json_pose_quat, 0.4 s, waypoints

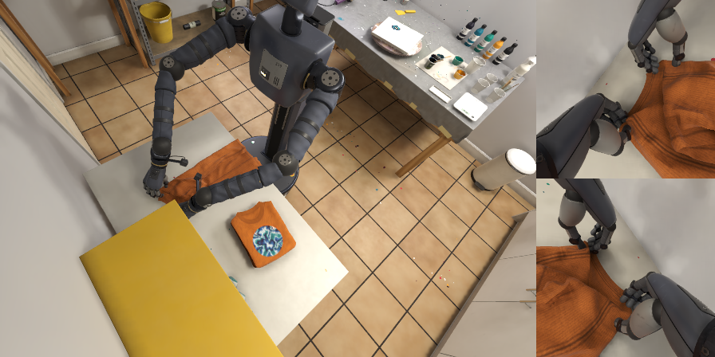R 696 -66 18, 0 0 -100, 93 36 0, 27, tips 14 24 125, 21 66 126, 4 65 126, -12 66 122, -28 68 109. L 708 85 14, 0 0 -100, -82 57 0, 0, tips 17 -48 117, 21 -62 123, 4 -62 122, -12 -67 122, -27 -69 110. Base. Camera 803 461 1040, -42 -21 -89, -65 74 13
{"right": {"position": [0.696, -0.066, 0.018], "rotation": [0.000, -0.566, -0.825, -0.002], "gripper": 0.027, "thumb": [0.014, 0.024, 0.125], "index": [0.021, 0.066, 0.126], "middle": [0.004, 0.065, 0.126], "ring": [-0.012, 0.066, 0.122], "little": [-0.028, 0.068, 0.109]}, "left": {"position": [0.708, 0.085, 0.014], "rotation": [0.000, 0.464, -0.886, 0.000], "gripper": 0.000, "thumb": [0.017, -0.048, 0.117], "index": [0.021, -0.062, 0.123], "middle": [0.004, -0.062, 0.122], "ring": [-0.012, -0.067, 0.122], "little": [-0.027, -0.069, 0.110]}, "base": [0.000, 0.000, 0.000]}

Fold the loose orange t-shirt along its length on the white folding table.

{"right": {"position": [0.693, -0.066, 0.013], "rotation": [-0.001, -0.566, -0.825, -0.002], "gripper": 0.009, "thumb": [0.015, 0.033, 0.125], "index": [0.021, 0.056, 0.126], "middle": [0.004, 0.055, 0.126], "ring": [-0.012, 0.058, 0.122], "little": [-0.028, 0.060, 0.109]}, "left": {"position": [0.705, 0.086, 0.013], "rotation": [0.001, 0.464, -0.886, 0.000], "thumb": [0.019, -0.065, 0.109], "index": [0.020, -0.044, 0.118], "middle": [0.005, -0.052, 0.121], "ring": [-0.012, -0.058, 0.122], "little": [-0.027, -0.060, 0.110]}}
